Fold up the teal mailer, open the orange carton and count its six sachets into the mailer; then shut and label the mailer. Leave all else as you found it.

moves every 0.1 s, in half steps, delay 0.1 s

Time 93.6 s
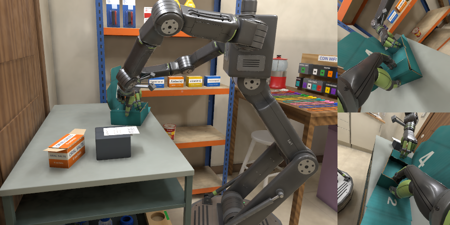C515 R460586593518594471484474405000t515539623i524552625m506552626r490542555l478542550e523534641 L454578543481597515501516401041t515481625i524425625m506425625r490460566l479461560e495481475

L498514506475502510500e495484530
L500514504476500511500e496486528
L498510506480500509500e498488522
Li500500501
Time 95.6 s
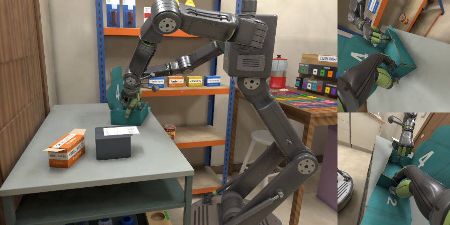C515 R460586593518594471484473405000t515539624i524553625m506552626r490542555l478542551e523535641 L454582541471596501496500400026t515470623i524428625m506429625r490459563l479461557e496484474

L497508493517506496500
L498508492521508497500
L498508492524508496500
L498506492524506496500
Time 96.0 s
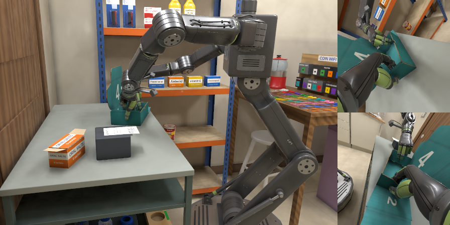C515 R460586593518594471484474405000t515539624i524553625m506552626r490542555l478542551e523535641 L454583541473595517491515402025t515468623i523428625m506430625r490459563l479461557e499496463

L497504493522506495500
L496504495514504497500
Lt500498500i500504500m500504499r500500499
Lt500497500l500500499
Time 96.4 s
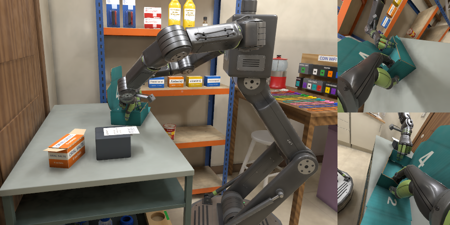C515 R460586593518594471484474405000t515539624i524553625m506552626r490542555l478542551e523535641 L454583540476593528489526404024t515468622i524428625m506430625r490459563l479461557e502504459

Lt501496500i500505500m500505499
Lt501495499i499506499m500506499
L498506496496500500500t501494498i499508498m500508498r500499499
L497510493492498502500t501493498i499508498m499508498
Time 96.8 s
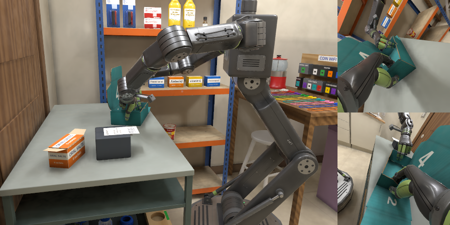C515 R460586593518594471484474405000t515539624i524553625m506552626r490542555l478542551e523535641 L454584540475593527489525404020t515465622i523429625m507431625r490459562l478461556e502503459

L498512496492498502500t501493498i500508498m499509497l501499499
L497514498r500500499
L497514498496498500500t501493498i499508499m500509497
L497514498494498498500t501492498l500500499
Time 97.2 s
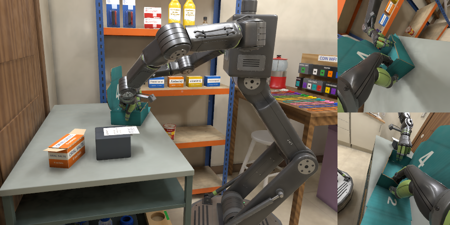C515 R460586593518594471484474405000t515539624i524553625m506552626r490542555l478542551e523534641 L454584540474594523490521403016t515463622i523431625m506433624r490459561l479460555e501502460

L497514498t502491497i499508498m500509497r500500499
Lt502491497i499508498m500510497
Lt502489496i499509498
Lm500510497r500500499l500500499
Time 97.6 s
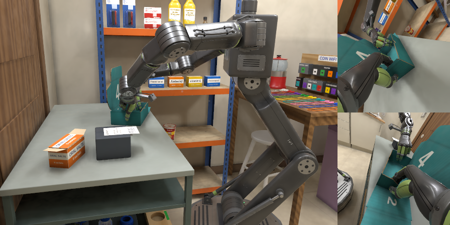C515 R460586593518594471484474405000t515539624i524553625m506552626r490542555l478542551e523534641 L454584540474594522490520402015t515462622i523432625m506433624r490459560l479460555e501501461

Lt502488496i499510498m499511497
Lt503487495m499511496
Lt503486494i499511497m499512496r500499499
L496516495493498500500t503485494l500499499
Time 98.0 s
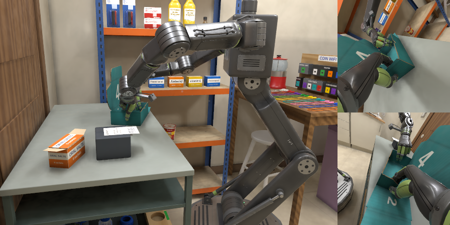C515 R460586593518594471483474405000t515539624i524553625m506552626r490542555l478542551e523534641 L454584540474594522490520403014t515462621i523432625m506433624r490459559l478460554e501501461

L495518492490496501500t503484494r499499498l500499498
L497522493488496500500t503488496i499510497m500511496r499499498
L496528495488496500500t503491497i500509498m500510497r500499498l500499498
L496530495488498500500t503493498i500507498r500499498
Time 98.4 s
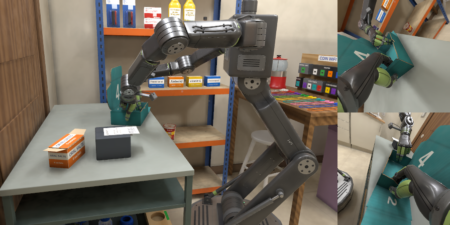C515 R460586593518594471483474405000t515539624i524553625m506552626r490542556l478542551e523534641 L454585539473595516492514401011t514460621i523434624m506434624r490457557l478459552e499497463

L496532495488498500500t502493498i500506499m500507498
Lt502494498i499505499
L497530493t502494498
Lm500505499
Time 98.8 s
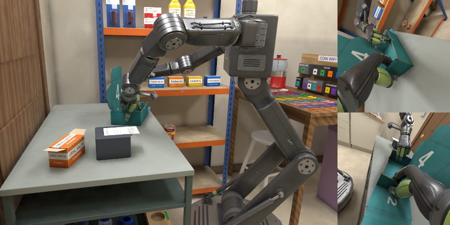C515 R460586593518594471483474405000t515539624i524553625m506552626r490542556l478542551e523534641 L454586540471595512493510401012t515461621i523434624m506435623r490456555l478458551e498495465

Lt502494498
R510536504503500488500 Lt501496499i500503500m500504500
R503518502503500492500 L497528493t500499500i500501500m500502500
R497498501499500497500 L497526493t500501500i500499500m500499500
R497494498 Lt500503500i500497500m500497500
R498496496499500497500 L498524492i500497500
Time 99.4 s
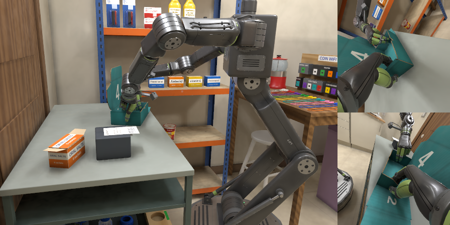C515 R460585594517594471484474405000t515539624i525553625m506552626r490542556l478542551e524535642 L454586540471595512492510401015t515463622i523433624m506434623r490457554l478458551e498495465

L499524490498498496500
hold
hold
hold
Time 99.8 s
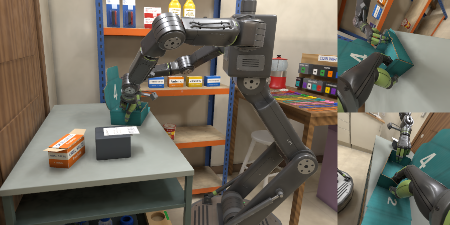C515 R460585594518594471483474405000t515539624i525553625m506552626r490542556l478542551e524535641 L454586540471595511493509401019t515464621i523430625m506431624r490457554l478458551e498495465

Lr500500502
R499498497 Lm500500499
Lr500500503
hold
hold
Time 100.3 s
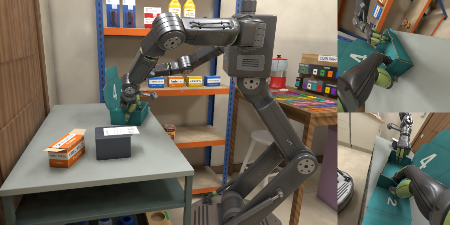C515 R460585593518594471483474405000t515539624i525553625m506552626r490542556l478542551e524534641 L454586540471595511493509401019t515464621i523430625m506431623r490457554l478458551e498495465

Lm499501500
Rt500505498i499497499m500497498 Lt500504503i500498501m500496502r500503512l501503509
Rt501500500i500499500m500499500
Rt500498500i500502500m500502500 L500524493
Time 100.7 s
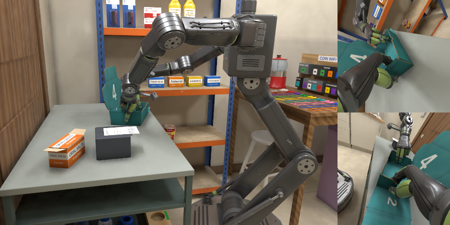C515 R460585593518594471483474405000t515539624i525553625m506553626r490542556l478542551e524534641 L454586539470595511493510401024t515467623i523428625m506428624r490459557l478460555e498495465

Rt500496500i500504500m500504500 Lt501498501
Rt500489500i500513499m500514499r500499502l500499501
Rt500487500i500513500m500514499r500497503l501497503 Lt500496500
Rt500493501i499509500m500509500r500499506l501498506 Lt500496500
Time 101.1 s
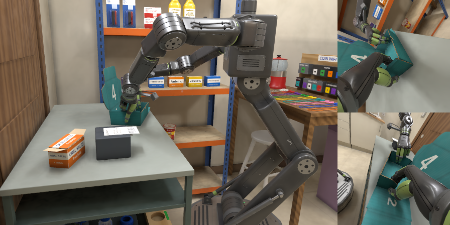C515 R460585593518594471483474405015t515531624i525561625m506561626r490542557l478541551e524534641 L454586539470595512493510401025t515466625i523427626m506427625r490460561l478461559e499495464

Rm500503500r500499504l500499504 Lt500496500
Rr500500503l500500503 Lt500496500
Rt500501500r500500502l500501504 Lt500496500
Rr500500502 Lt500496500
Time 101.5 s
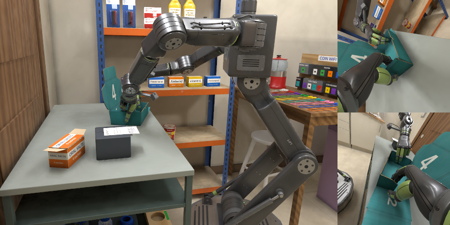C515 R460585593518594471483474405026t515527625i524567625m506567625r490540562l478539556e524534641 L454586539470595512493510401020t515462625i523427626m506427625r490460561l478461560e499495464

Rr500500502l501500504 Lt500500499
Rr500500502 Lt501485493i499509498m500507498r500500504l501500499
Rr500500502l501499502 Lt504471485i499517496m499514496r500499501l501500497
Lt505463478i498521493m499518493r500499499
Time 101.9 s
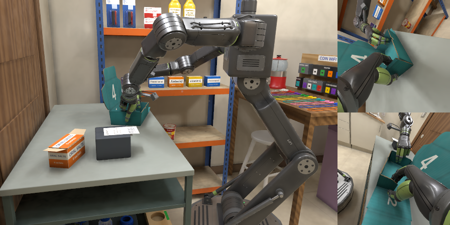C515 R460585593518594471483474405025t515527625i524567625m506567625r490540565l479539561e524534641 L454586539470595512493510401014t515459623i523430625m506430624r490460561l479461559e499495464

Li498516495m499513495r500499498
Lt505464479i499512496m500510496r500499498l501499497
Rl500500499
Lr500500499
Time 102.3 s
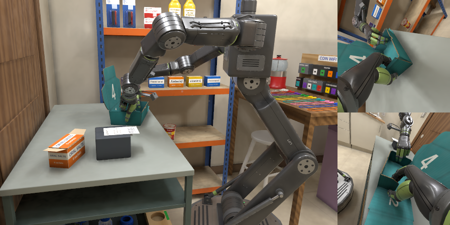C515 R460585593518594471483474405025t515527625i524567625m506567625r490540566l479539561e524534641 L454586539470595511493509401004t515457623i523439623m506438622r490455558l479460555e498494465

Rl500500498 Lr500501499l500500498
Ll500500498
Ll500500498
Ll500499498
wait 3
Rr499501501
hold
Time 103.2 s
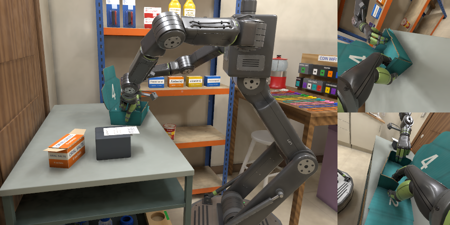C515 R460585593518594471483474405025t515527625i524567625m506567625r490540566l479539560e524534641 L453586539470595510493508401004t515457623i523439623m506438622r490455558l479459551e498494465

R500502500
hold
hold
Rr501500499
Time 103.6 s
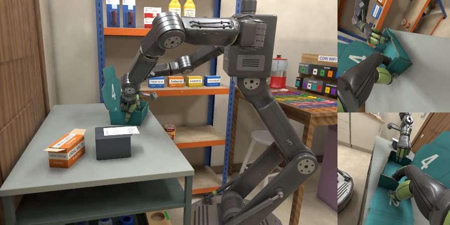C515 R460585593518594471483474405025t515527625i524567625m506567625r489541567l479539560e524535641 L453586539470595510493508401004t515457623i523439623m506438622r490455558l479459551e498494465

Lt505467481i498510496m500507497l500499499
Rr501499499 L501528498499498494500t504472486i499507498m500505499
L501532498496498495500t503476488i499505498m500503499
L501536498t503479490i500503499m500501500r500501499
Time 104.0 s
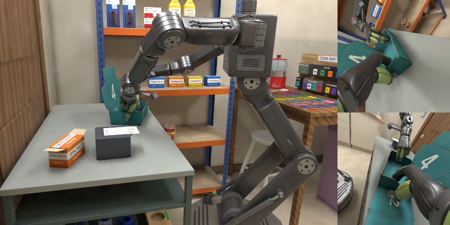C515 R461585593518594471483474405025t515527625i524567625m506567625r490540566l479539559e524535641 L453586539470595509493507401004t515457623i523438623m506438622r490455558l478458551e498493466

L501540498497498493500t502481491i500503499
L502540497497498493500t502482492i500502499m500500501
Rr499500500 Lt502483493i500501500r500501499
L502540497m500499500
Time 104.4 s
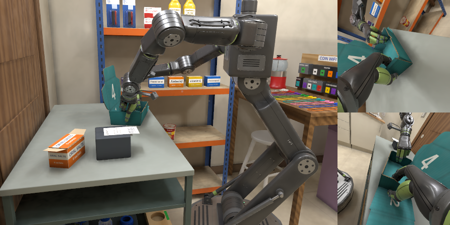C515 R461585593518594471483474405025t515527625i524567625m506567625r490540566l479539559e524535641 L453586539469595508493506400005t515458623i523438623m506437623r490455557l478458550e497493467

Lt502484494
Li499501500
Lt501484494
Lr500501499
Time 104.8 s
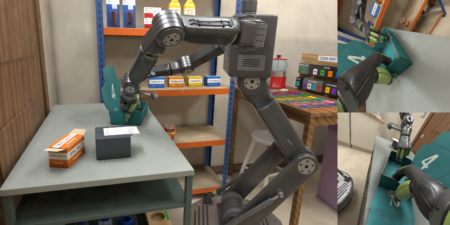C515 R461585593518594471483474405025t515527625i524567625m506567625r490540566l479539559e524535641 L453586539469595508493506400007t516458623i523437624m506436623r490455557l478458550e497493467

Lt501485494
Rr500501501
L503542495497500493500
L503544495494500494500
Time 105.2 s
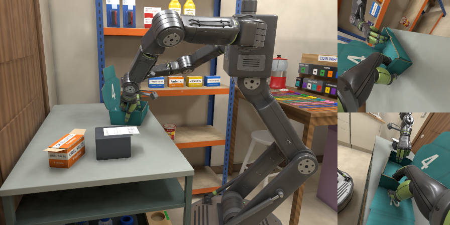C515 R461585593518594471483474405025t515527625i524567625m506567625r490540566l479539559e524535641 L453586539469595507493505400007t515458623i522437624m506436623r490455556l478458550e497492468

Lr500501499
L503544495
Rr501500499
R496502500
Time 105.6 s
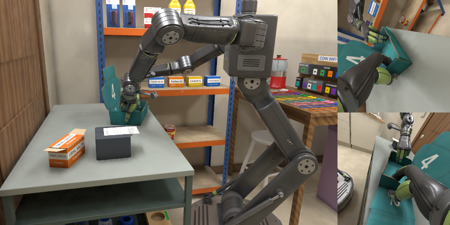C515 R461585593518594471483474405025t515527625i524567625m506567625r490541567l479539559e524535641 L453586539469595506493503400007t516459624i522437624m506436623r490456556l478458550e497491469

hold
hold
hold
L503520495t501492497i500501500
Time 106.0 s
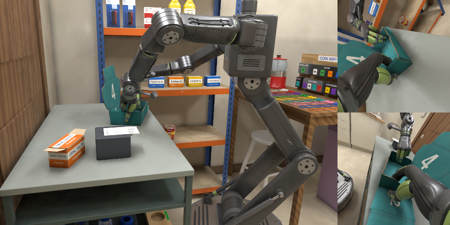C515 R461585593518594471484474405025t515527625i524567625m506567625r491541566l479539559e524535642 L453586539469595505493503400007t516459624i522437624m506436623r490456556l478458550e496491469

Rr499500500 L504500493503498492500t500501500i500501500
L502496497t500503500i500498500m500498500
Rr499499500 Lt500504500i500497500m500496500
L506496499501500498500t500502500
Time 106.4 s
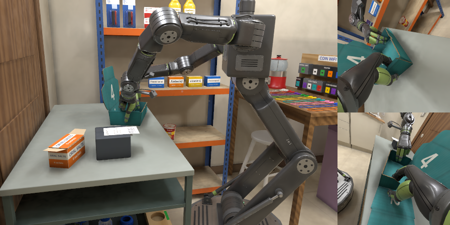C515 R459586594519594471483474405025t515527625i524567625m506567625r490540566l479539559e524535642 L453586539472596506494504400012t516461624i523435624m506435623r490456556l478458550e497490468

L506498499
L503498499m500501500r500499500
Lm500505500
Rr500501500 Lm500506500
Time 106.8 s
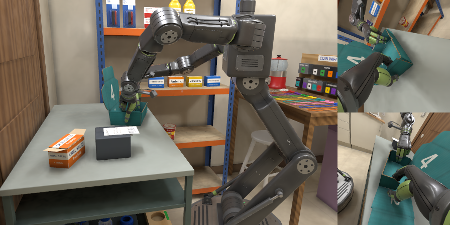C515 R460585594519594471483474405025t515527625i524567625m506567625r490540566l479539559e524535642 L453586539472596506493505400016t516464624i523432624m506434623r490456556l478458550e497490468

Li500501499
Lt500498499m500505499
Li500503500
L503498499i500505500m500504499
